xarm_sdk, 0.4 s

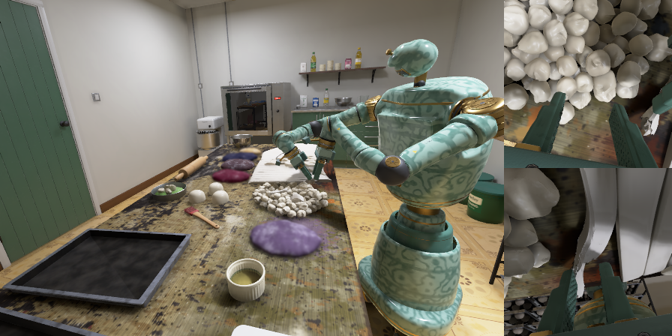R 483 -159 47, -54 19 -82, -33 -94 0, 24. L 501 -51 94, 26 -7 -96, -32 -95 -2, 45. Base. Camera 916 830 445, -16 -94 -31, -98 18 -6
right.set_servo_cartesian([483.3, -159.1, 47.1, -179.8, 34.8, -19.1])
right.set_gripper_position(186)
left.set_servo_cartesian([500.7, -50.7, 93.8, -179.0, -15.6, -18.9])
left.set_gripper_position(352)
base.move(0.0, 0.0, 0.0)

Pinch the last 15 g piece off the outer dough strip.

right.set_servo_cartesian([503.3, -172.2, 49.2, -179.8, 34.8, -19.1])
right.set_gripper_position(210)
left.set_servo_cartesian([469.7, -115.2, 61.7, -179.3, -15.1, -18.8])
